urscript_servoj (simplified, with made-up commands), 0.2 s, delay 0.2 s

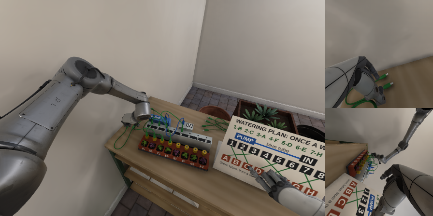R joints -43 51 3 129 -50 19 26, 379 -341 210, 89 -2 -46, 14 96 23, 74, tips 9 -10 133, 16 113 134, 7 47 80, -11 44 71. L joints 87 33 -125 69 -104 67 -26, 679 280 52, 20 1 -98, -8 -100 -3, 12, tips 16 -31 122, 18 -71 124, 7 -47 80, -11 -43 71. Torso joints 810. Base. Head 7 42. Camera 137 9 716, 74 10 -67, 13 -99 0
right: servoj([-0.7492, 0.8910, 0.0500, 2.2492, -0.8690, 0.3379, 0.4608])
right: rq_move(73)
right: set_thumb([0.009, -0.010, 0.133])
right: set_index([0.016, 0.113, 0.134])
right: set_middle([0.007, 0.047, 0.080])
right: set_ring([-0.011, 0.044, 0.071])
left: servoj([1.5166, 0.5803, -2.1742, 1.2058, -1.8209, 1.1659, -0.4555])
left: rq_move(227)
left: set_thumb([0.016, -0.031, 0.122])
left: set_index([0.018, -0.071, 0.124])
left: set_middle([0.007, -0.047, 0.080])
left: set_ring([-0.011, -0.043, 0.071])
set_torso([0.810])
set_base([0.000, 0.000, 0.0000])
set_head([0.1309, 0.7322])

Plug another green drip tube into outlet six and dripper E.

right: rq_move(74)
right: set_index([0.016, 0.112, 0.134])
right: set_ring([-0.011, 0.043, 0.071])
left: servoj([1.4985, 0.5678, -2.1751, 1.1868, -1.8305, 1.1563, -0.4486])
left: rq_move(226)
left: set_index([0.017, -0.071, 0.124])
left: set_ring([-0.011, -0.043, 0.072])
set_base([0.000, 0.000, -0.0004])
